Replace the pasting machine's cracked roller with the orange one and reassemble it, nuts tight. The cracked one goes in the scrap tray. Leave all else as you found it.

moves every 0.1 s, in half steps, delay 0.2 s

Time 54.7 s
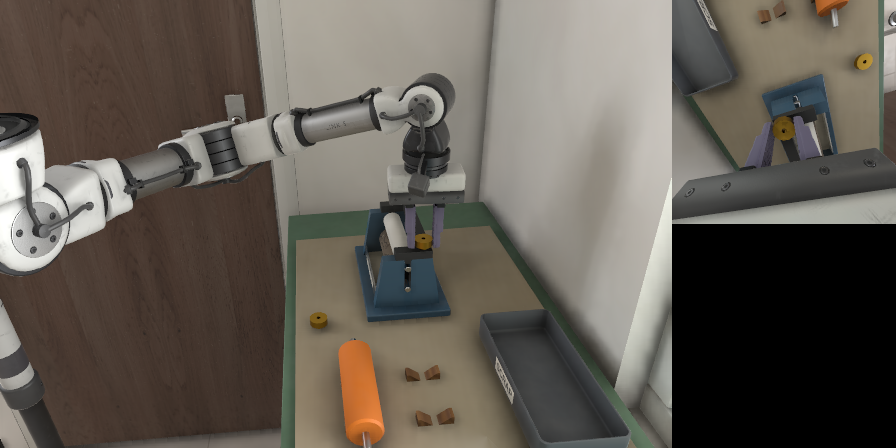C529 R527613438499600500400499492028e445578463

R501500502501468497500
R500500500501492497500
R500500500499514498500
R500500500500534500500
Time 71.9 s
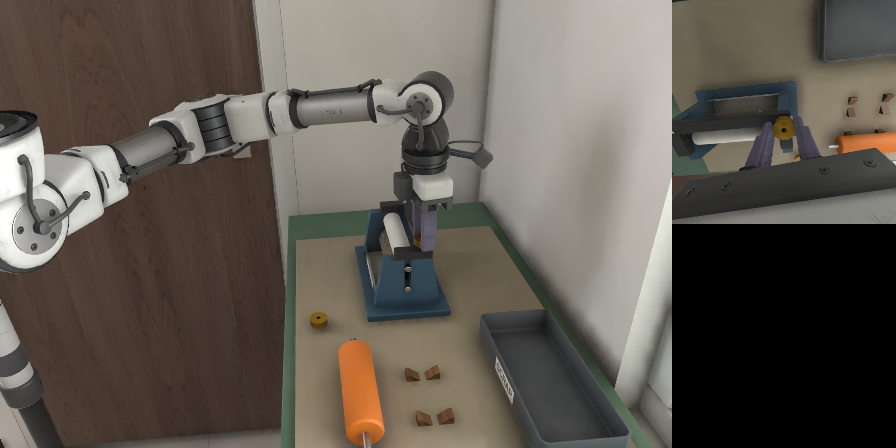C529 R528612438500600500529500404028e443567465

R500500500497392499500e499496503
R500500500497390499500
R500500500499390498500e499502503
R500500500499390498500
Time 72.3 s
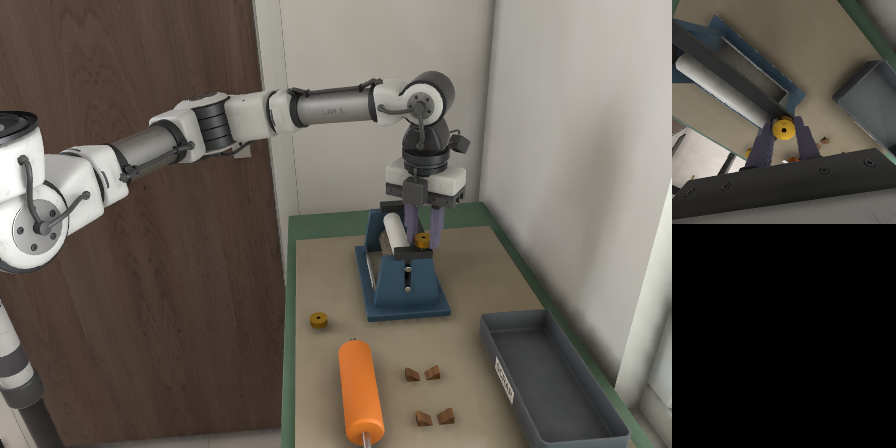C529 R528612438499600500589501455028e443566465

R500500500498390496500e499500503
R500500500498390496500
R500500500499392498500e499500503
R502500499499392498500
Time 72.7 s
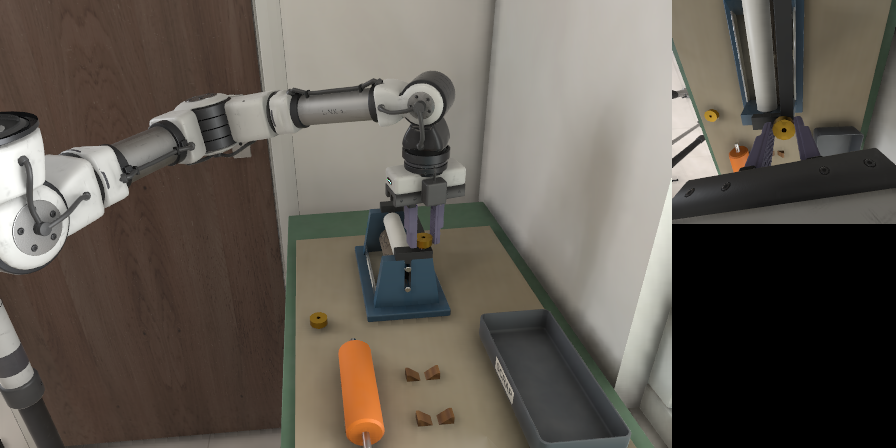C529 R528612438499600500594501535028e443566465

R502500499499390498500e501500502
R502500499499390498500
R500500500499390498500e499500503
R500500500499390498500
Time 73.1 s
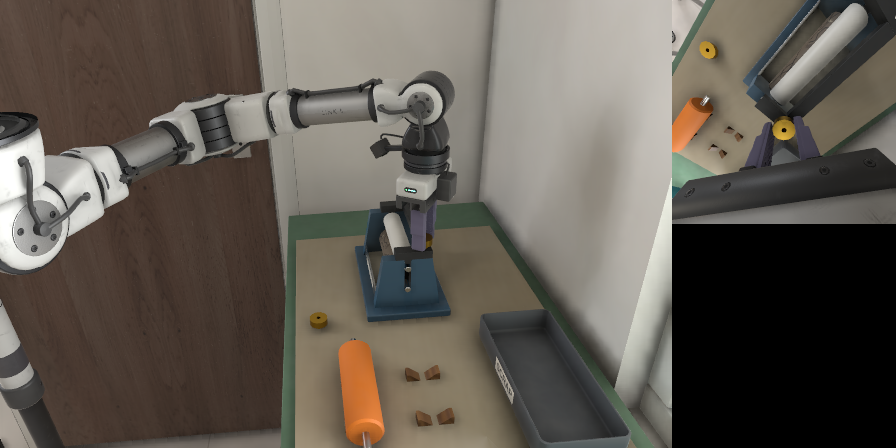C529 R527612438499600500539500592028e443567465

R502500499499392498500e499500503
R502500499499392498500
R503500501499390498500e498502501
R501500502499390498500
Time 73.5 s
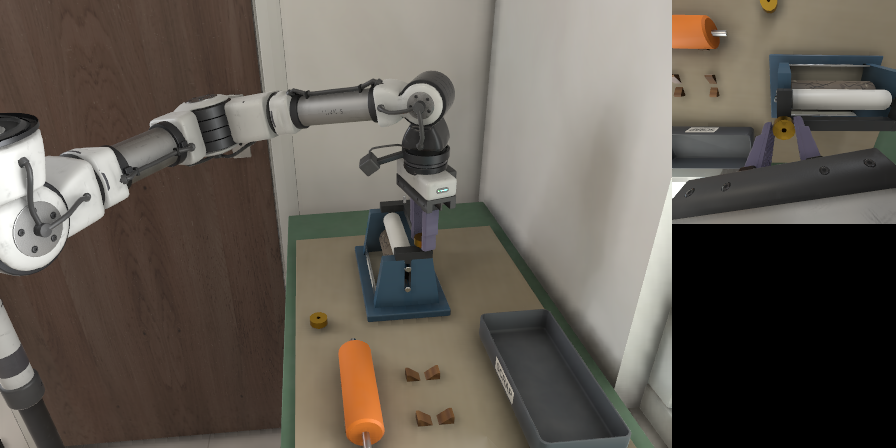C529 R527612438499600500460500592028e443567465

R501500502498390496500e497498503
R500500500498390496500
R500500500499390498500
R500500500498394501500e502500499
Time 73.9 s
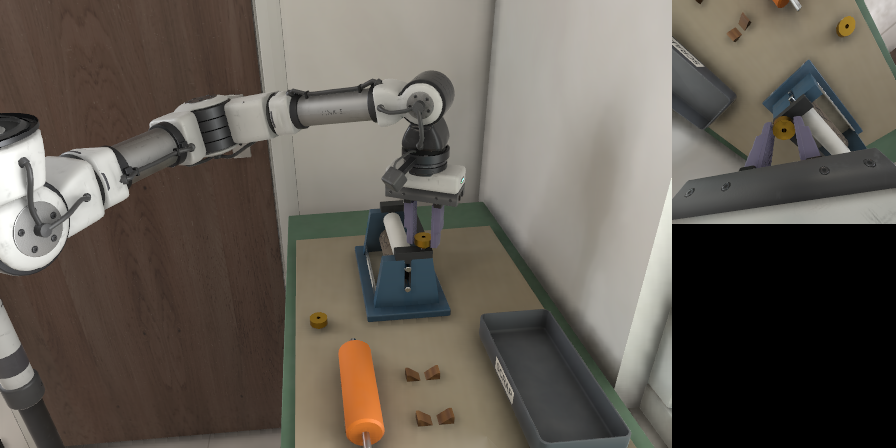C529 R528612438500600500406500533028e443567465

R500500500498414501500
R500500500500440500500
R500500500500468500500
hold
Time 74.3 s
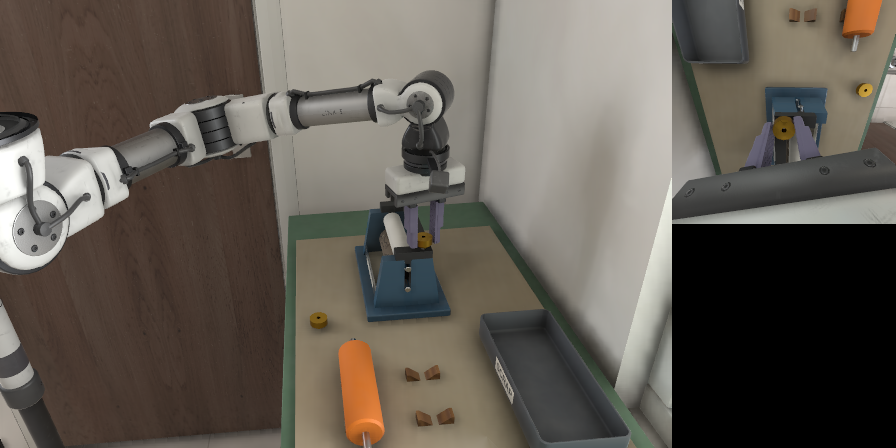C529 R528612438500600500407500464028e443567465

R500500500500498500500
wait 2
R500498500
R500494500
R500490500
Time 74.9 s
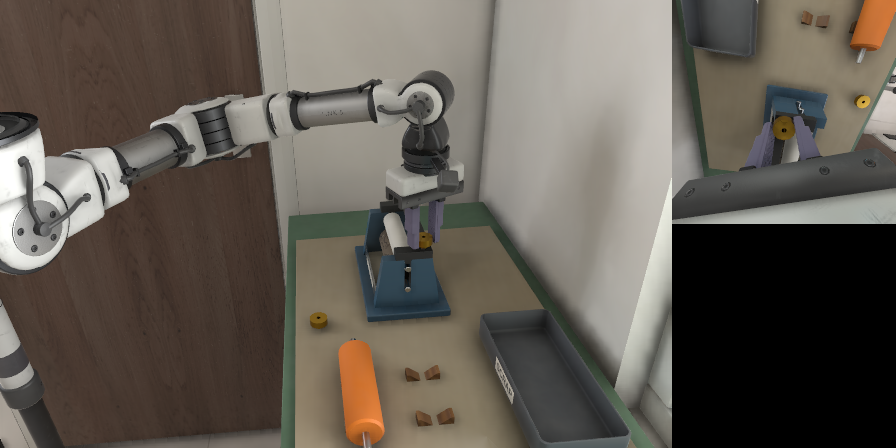C529 R528612438500600500410500456028e443568465

R500488500
R500488500
R500488500
R500488500
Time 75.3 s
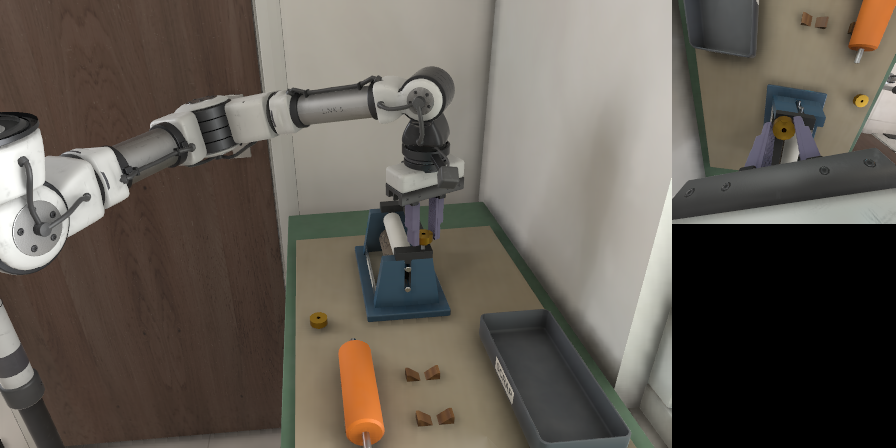C529 R528610438500600500410500456028e443567464

hold
hold
hold
R494484496500508500500e494484502
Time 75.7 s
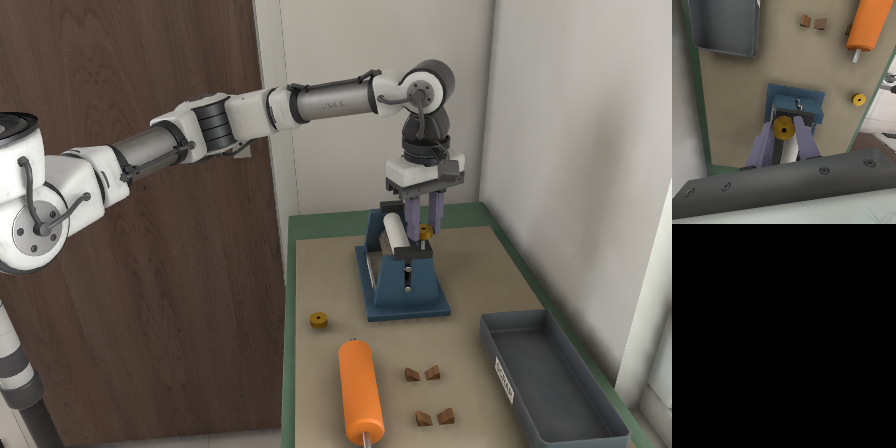C529 R528608438500600500410500456028e443566464

R485472491500522500500e489464505
R467478483500550500500e472462511
R446494472500576500500e459482517
R434500466500594500500e456500518
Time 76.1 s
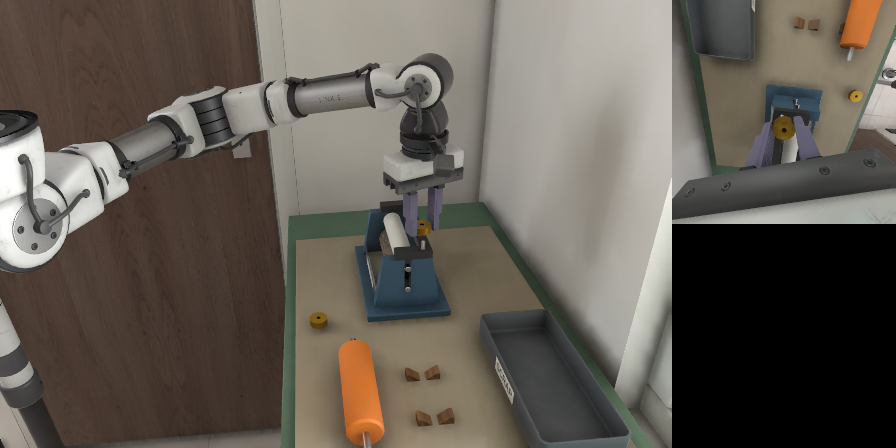C529 R526605437500600500407500463028e442562465

R430500461501602502500e461510516
R429500462501604502500e455488516
R429500462501604502500e452482515
R429502462501606502500e458500513
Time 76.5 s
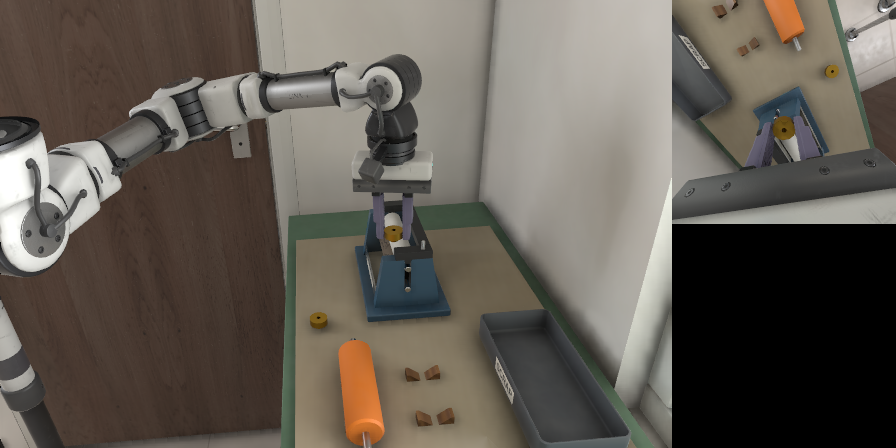C529 R513604430500600500404500528028e433561469

R430504461499606503500e467514509
R436508464499604503500e473518507
R442516469501604502500e470494506
R453532476500606500500e472498505
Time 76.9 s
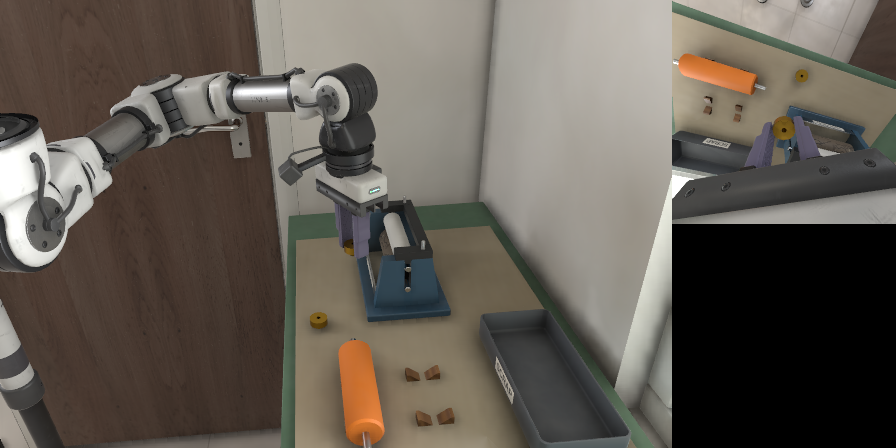C529 R498604422501600500452500588028e424560471

R465546482500606500500e482522503
R480564489500604500500e489548505
R491576495500604500500
R497584499500606500500e494546500
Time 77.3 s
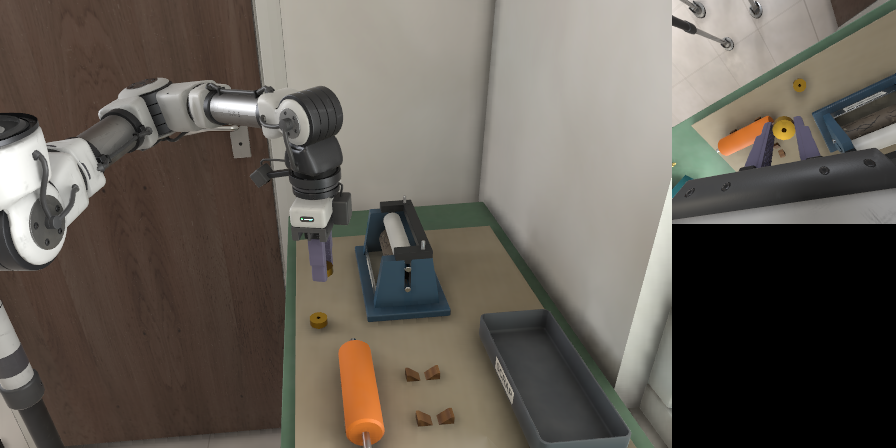C529 R488611417500600500529500596028e418563473

R498586501500604500500e497538497
R499576503502592499500e494528500
R500564500501576497500
R500546500500552500500
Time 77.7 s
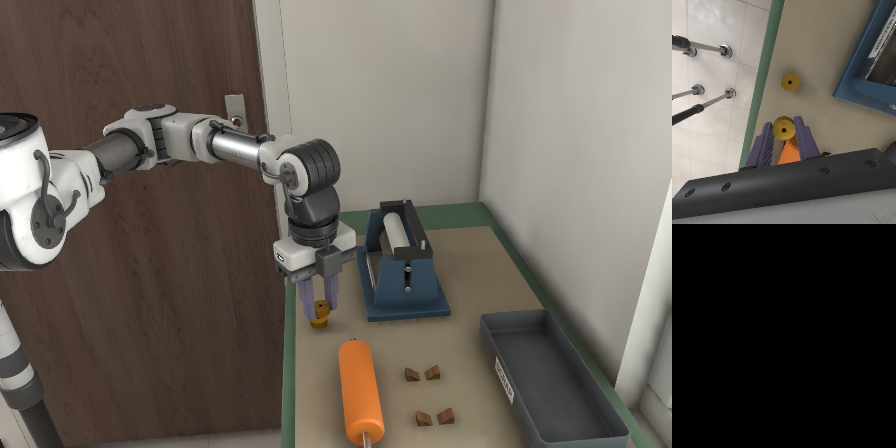C529 R487628416499600500588501548028e417573473

R500530500500530500500
R500522500500514500500
R500518500500504500518
R500512500
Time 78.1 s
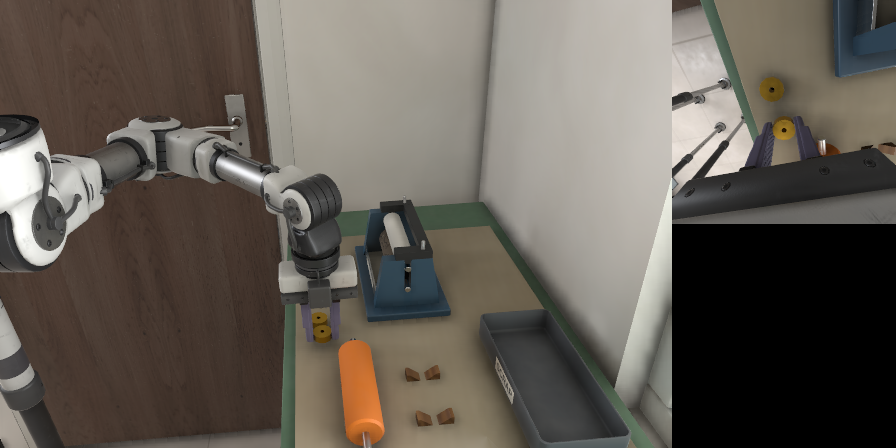C529 R487639416500600500600500508028e416577472

hold
hold
hold
hold
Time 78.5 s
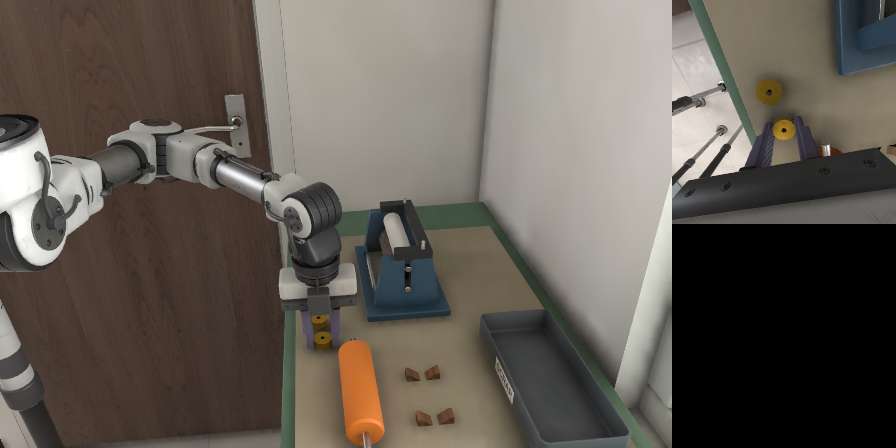C529 R487642416500600500600500506028e416578472

hold
hold
R500480500
R500458500
R500432500
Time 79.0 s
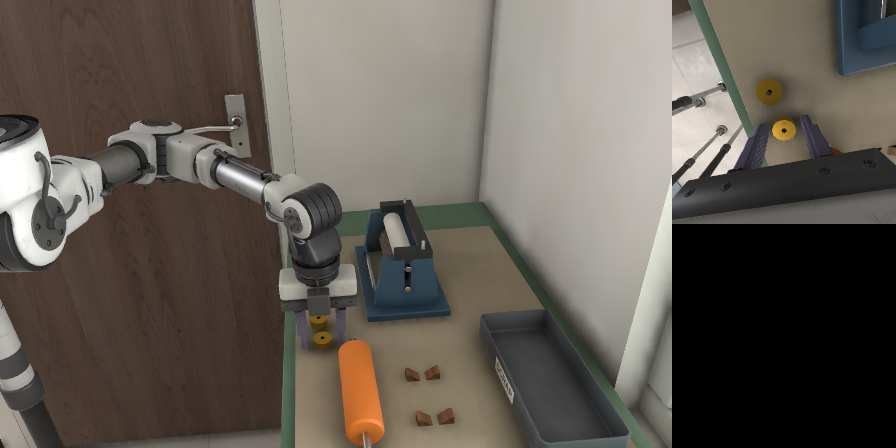C529 R487642416500600500600500506046e416578472

R500412500e500454504
R503398501e503444503
R507396508500500500492
R526408526
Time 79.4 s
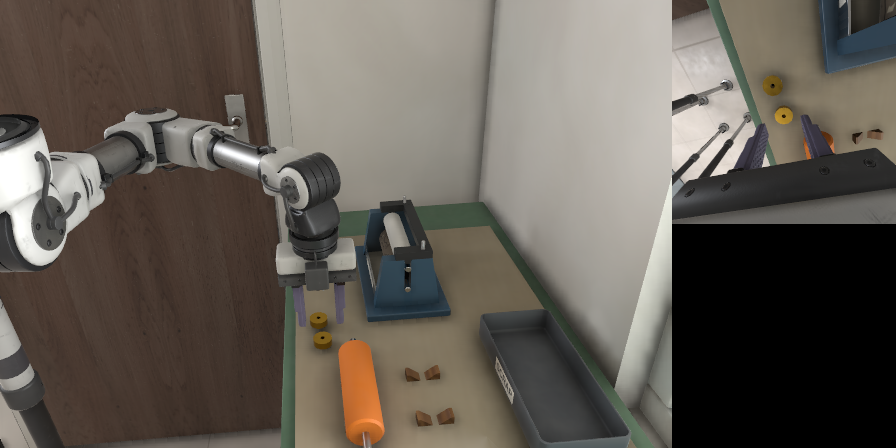C529 R487628416500600500600500507046e417572473

R547428546
R563456565e521472494
R572482577502500499500e522486495
R575496580e527494493
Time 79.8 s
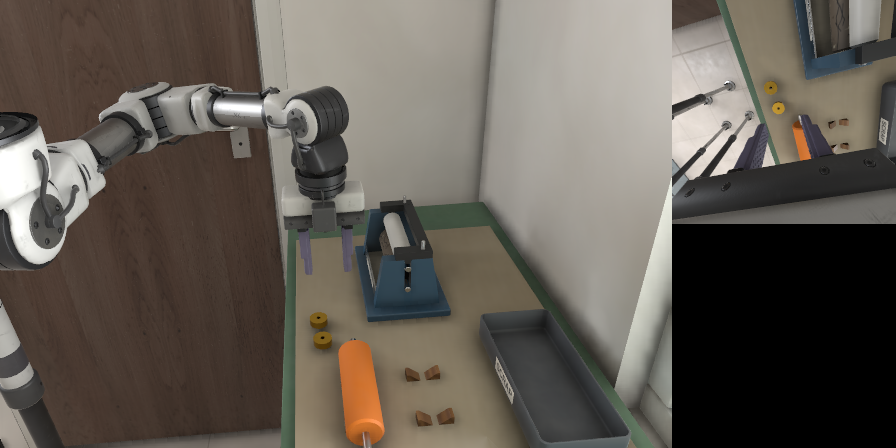C529 R492608421500600500600500506046e419562473

R575500580e531496492
R576500581e535498490
R578498581e545502488
R575500578e546498486
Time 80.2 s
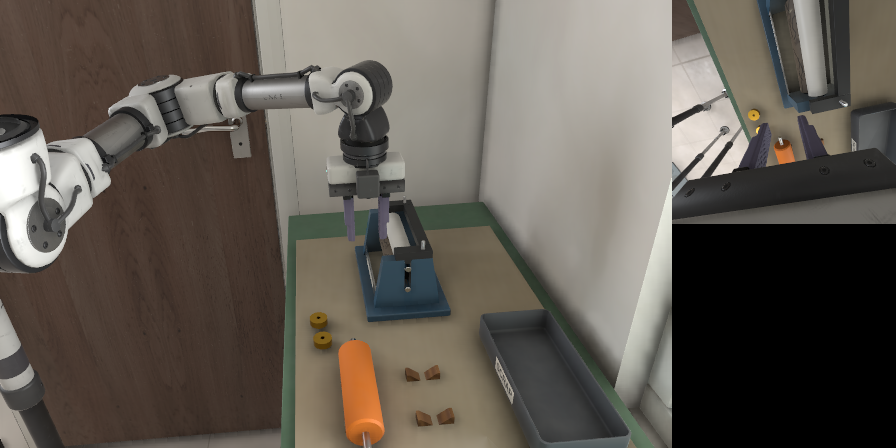C529 R507606438499600499600501506038e425560471

R568504572e547498483
R550502555e535500486
R535500538503500497500e522498491
R518500518
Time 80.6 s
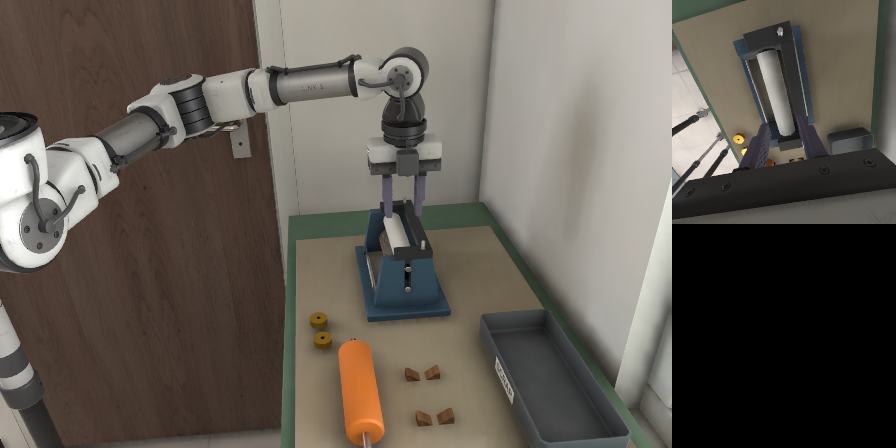C529 R523606454499600499600501506038e435560468

R507502506
hold
hold
hold
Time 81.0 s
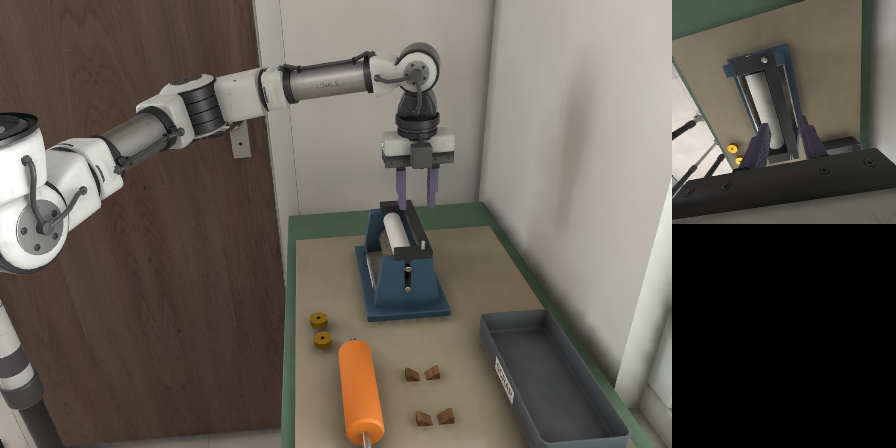C529 R527606459500600500600500506038e438559467

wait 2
R497514499
R497526499
R497534499
R499536498
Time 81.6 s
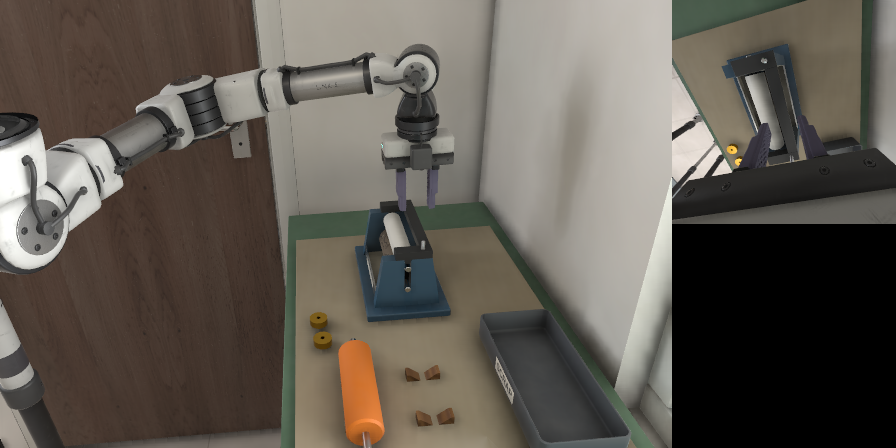C529 R527607459501600500600499507038e438560467

R499532498
R500526500
R500514500
R500504500
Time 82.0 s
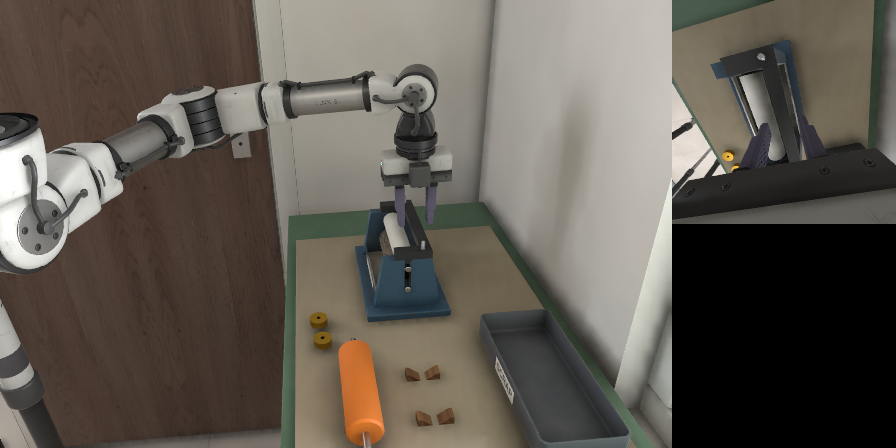C529 R527615459500600500600500507038e437564467

hold
R500500500500500500462
hold
hold
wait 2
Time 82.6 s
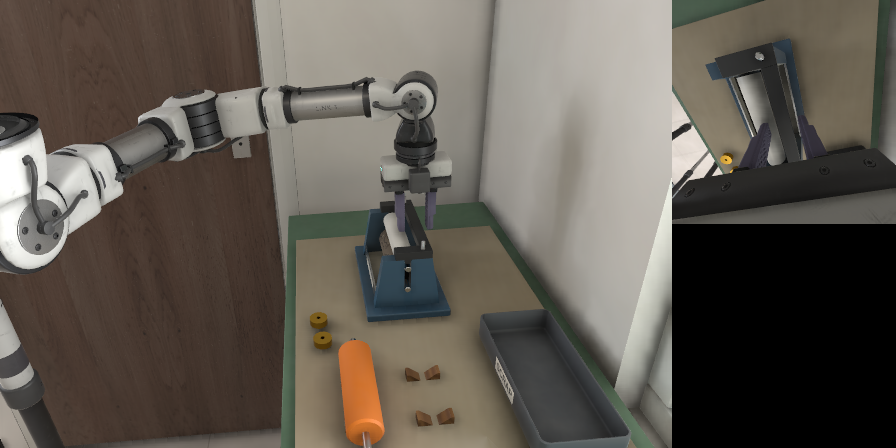C529 R527616459500600500600500507038e437565467

R497500499499500503500
hold
hold
R498484501e502488499
